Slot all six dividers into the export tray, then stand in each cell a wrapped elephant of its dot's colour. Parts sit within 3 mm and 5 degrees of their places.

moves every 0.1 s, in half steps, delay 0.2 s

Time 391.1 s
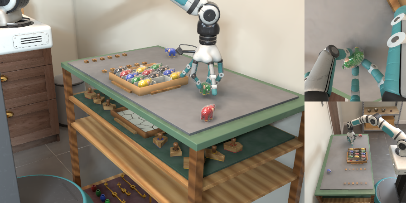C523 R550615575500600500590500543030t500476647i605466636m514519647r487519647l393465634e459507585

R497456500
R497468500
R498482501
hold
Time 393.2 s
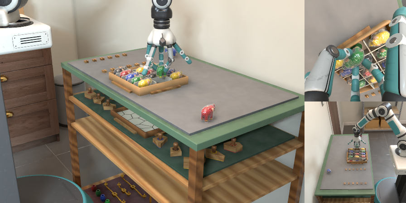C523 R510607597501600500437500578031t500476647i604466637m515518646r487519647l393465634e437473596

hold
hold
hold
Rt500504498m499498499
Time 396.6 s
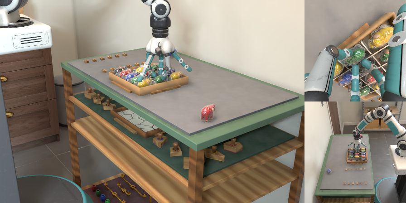C523 R510614598500600500449500586029t500478646i609465633m513518646r487518647l389464631e440477597

Rt500500499i503499497m501500500r500499499
R500498500500498500500t500499499m501501500l499500499
R500500500500490500500i502499498r501499499
R500500500500484500500t500501500m499500500r501498500l499500499
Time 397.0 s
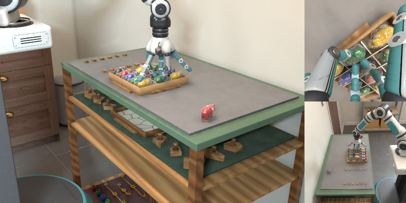C523 R510614598500600500449500586024t500480647i609465633m512516647r488517647l390464631e440476597

hold
R497498500m499499500r501499500
R497498500
Rl498499498
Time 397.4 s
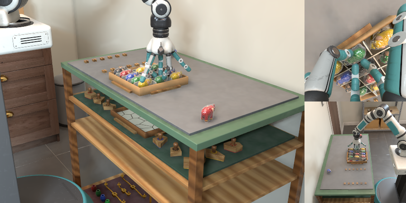C523 R510614598500600500443500582024t500479646i609464633m512517647r488516647l391465633e440477597

Ri501500499l499500499
Rt500501500r500499500
Rt500499500i501500500m500501500r499500500l499500500
Rm501501500r499501500
Rt500498500m501502500
Rt500498500i500499500r499502500l500499500
Rt500498500i498500502m502502500r499502500l502500502
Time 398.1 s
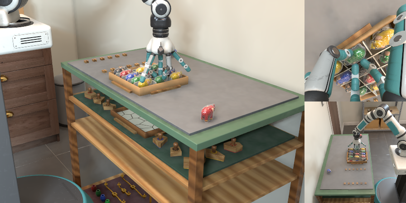C523 R510614598500600500443500582025t500479646i608465634m512517647r488516647l392465634e440477597

Ri502499499r498503500l498499499
R499492498i503499497l497499497
R499480498i504499496r499501500l496499496
R497474500
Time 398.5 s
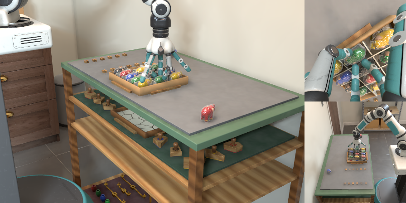C523 R510614598500600500443500582029t500476646i608464634m513519647r487518647l392465634e440477597

R497482500i504499496l496499496
Ri503500498l497499498
hold
Ri504499496l496499497
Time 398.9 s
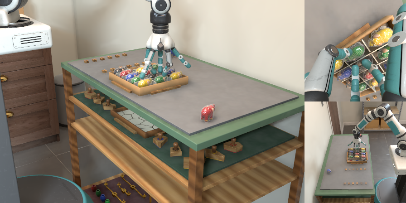C523 R510610598500600500443500582032t500476646i609464633m514519647r486519647l391465633e438475597

R502494493500508500500t500497500m502502500r498502500
R510484478500528500500t500495500i502499498m503504500r497504500
R518478457500550500500
R529486440500570500500
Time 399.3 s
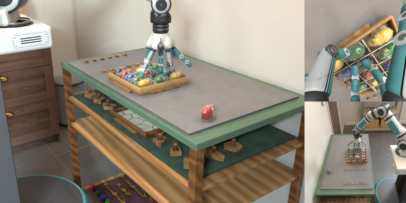C523 R510610598500600500445500583032t500476646i612464630m514520647r486520647l387463629e438475596

R534496430500584500500
R534500427500588500500
R534498427500588500500
R534498427500588500500
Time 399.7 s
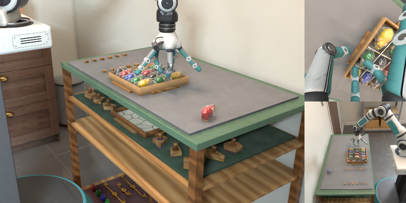C523 R516607586500600500491500600041t500471646i613463629m517523647r483523647l388464630e440477591

R533498428499586498500
R533498428499586498500
R534498427500588500500
R534498427500588500500
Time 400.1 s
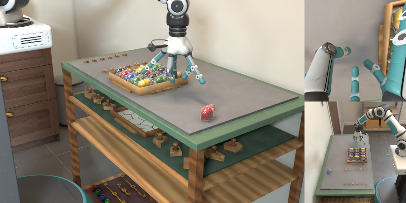C523 R524607570500600500555500583041t500471646i613463629m517523647r483523647l388464630e445483583

R533498428499588498500
R533498428499588498500
R533498428500588500500
R533498428500588500500
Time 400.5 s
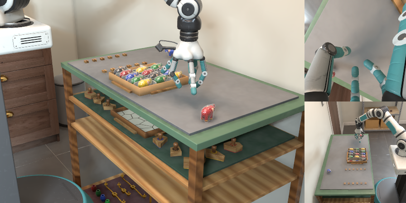C523 R532608553500600500595500531041t500471646i613463629m517523647r483523647l388464630e449491576

R534498427499586498500
R534496430499586498500
R530502437499580498500
R522516452499560498500
